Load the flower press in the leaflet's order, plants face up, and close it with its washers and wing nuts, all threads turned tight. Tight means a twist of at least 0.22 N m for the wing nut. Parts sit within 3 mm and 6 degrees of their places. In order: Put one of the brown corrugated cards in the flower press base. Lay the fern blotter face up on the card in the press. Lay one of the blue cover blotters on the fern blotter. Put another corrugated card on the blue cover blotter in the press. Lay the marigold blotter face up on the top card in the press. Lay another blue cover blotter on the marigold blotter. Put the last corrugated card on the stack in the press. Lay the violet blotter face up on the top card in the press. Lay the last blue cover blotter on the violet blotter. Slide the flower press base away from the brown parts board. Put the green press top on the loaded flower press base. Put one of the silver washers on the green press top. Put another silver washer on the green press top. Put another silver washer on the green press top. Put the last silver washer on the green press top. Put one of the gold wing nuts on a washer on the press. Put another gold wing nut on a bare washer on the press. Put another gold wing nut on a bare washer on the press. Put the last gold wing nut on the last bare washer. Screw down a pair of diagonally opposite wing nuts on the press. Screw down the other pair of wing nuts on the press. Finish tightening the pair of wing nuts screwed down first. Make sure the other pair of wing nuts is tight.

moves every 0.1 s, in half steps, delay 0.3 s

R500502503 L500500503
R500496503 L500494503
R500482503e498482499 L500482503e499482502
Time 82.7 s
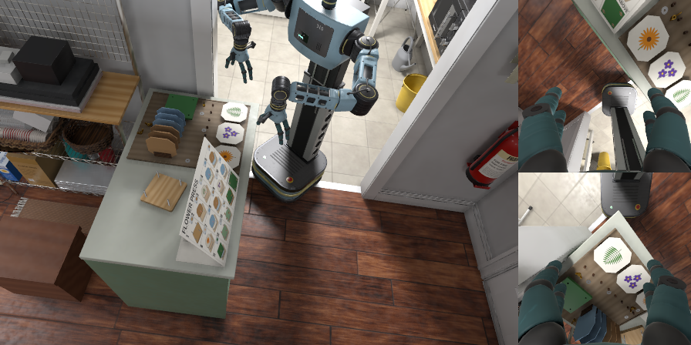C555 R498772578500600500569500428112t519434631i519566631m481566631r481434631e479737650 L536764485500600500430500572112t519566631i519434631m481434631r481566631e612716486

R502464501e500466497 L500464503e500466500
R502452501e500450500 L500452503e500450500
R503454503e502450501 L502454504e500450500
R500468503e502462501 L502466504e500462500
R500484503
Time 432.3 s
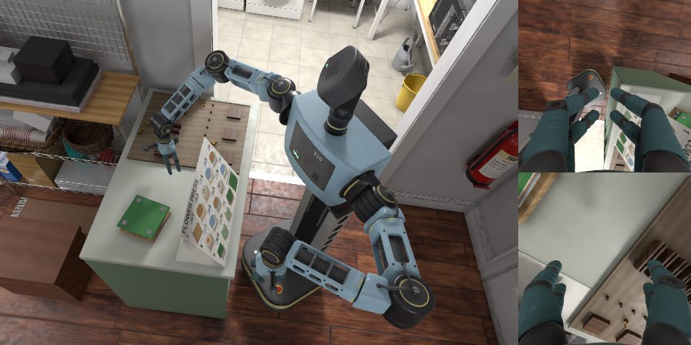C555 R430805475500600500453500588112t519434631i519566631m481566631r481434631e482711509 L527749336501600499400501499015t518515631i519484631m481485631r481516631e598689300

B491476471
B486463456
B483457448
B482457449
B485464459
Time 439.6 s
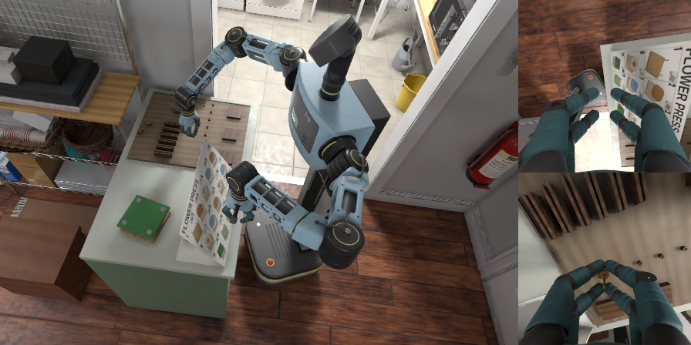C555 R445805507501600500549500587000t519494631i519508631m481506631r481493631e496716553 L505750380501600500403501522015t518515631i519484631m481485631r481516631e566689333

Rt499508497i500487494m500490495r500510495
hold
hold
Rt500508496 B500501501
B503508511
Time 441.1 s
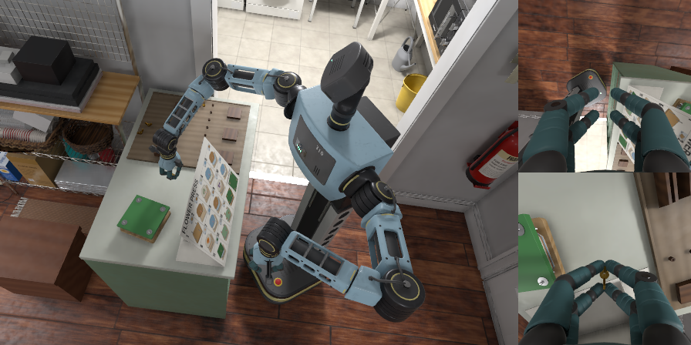C555 R436804450500600501546500589000t519493631i519508631m481506631r481492631e479716507 L527751340500600501400500502015t518515631i519484631m481485631r481516631e594689309

B526532554
R508494482 B525530550
B518522536
B508510517
hold
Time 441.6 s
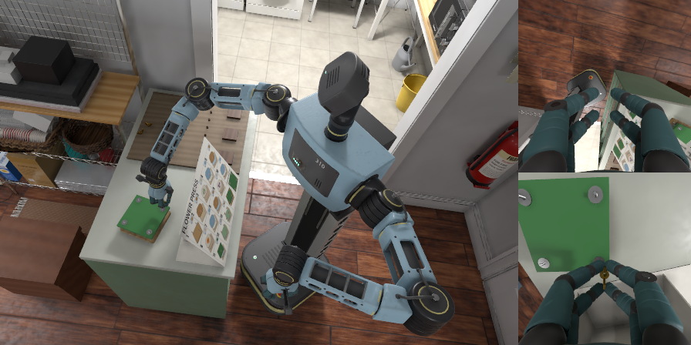C555 R431805412500600500532500595000t519493631i519508631m481506631r481492631e468716477 L537751317501600501401501487015t518515631i519484631m481485631r481516631e609689297

hold
hold
hold
hold
hold
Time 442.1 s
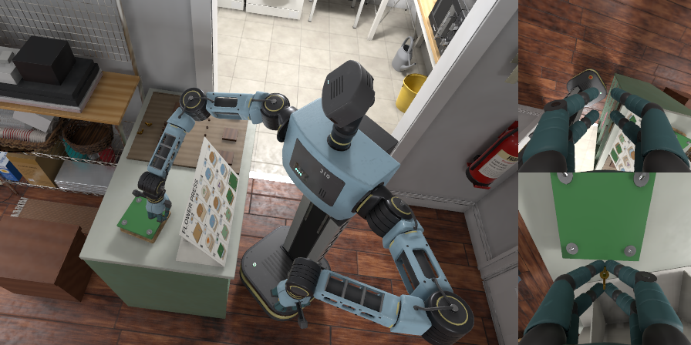C555 R432805404500600499528501596000t519493631i519508631m481506631r481492631e465716464 L542749314500600499402500483015t518515631i519484631m481485631r481516631e616689292

hold
hold
hold
hold
hold
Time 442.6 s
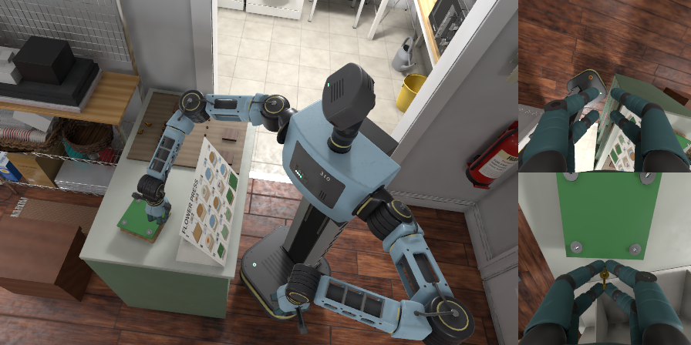C555 R432805401500600500528500596000t519493631i519508631m481506631r481492631e464716463 L543750312500600500402501482015t518515631i519484631m481485631r481516631e616689292

hold
hold
R477496475500518500500
R452498449500534500500
R438512433500542500500
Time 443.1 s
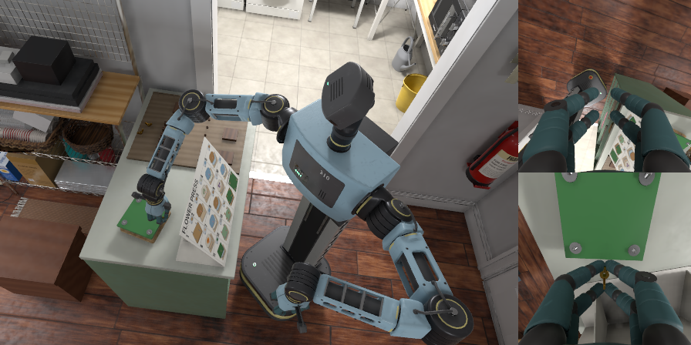C555 R432805401500600500528500596000t519493631i519508631m481506631r481492631e464716463 L542750312501600500402501482015t518515631i519484631m481485631r481516631e616689292

R444526436500540502500t500509496i500484492m500488494r500512494
R463526456500528502500i500483491m500487493r500513493
Rt500511495i500481490m500485492r500515492
R495506493r500515493
Rt500509496i500484492m500488494r500512494
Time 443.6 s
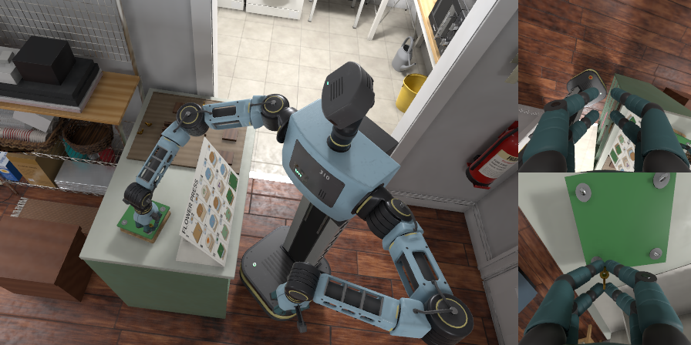C555 R423807392501600500547500588000t519493631i519508631m481506631r481493630e464719450 L542750312501600500402501482015t518515631i519484631m481485631r481516631e616689292

Rt500508497i500487494m500490496r500510496
hold
hold
R502502500
R502506502
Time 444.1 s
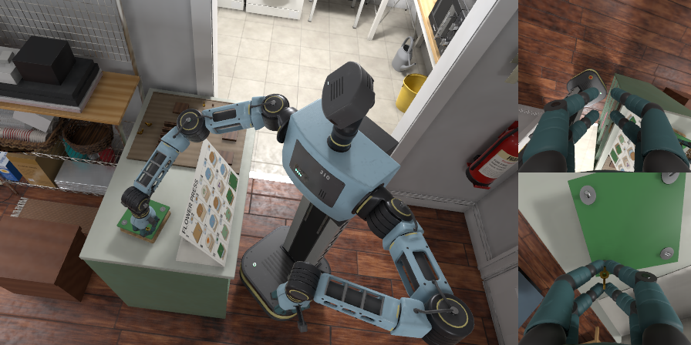C555 R421809390500600500551500586000t519493631i519507631m481506631r481493630e464721445 L543750312500600500402500482015t518515631i519484631m481485631r481516631e616689292

R502508504500502500500
R502510504
R502512502
R502514502
R502514502
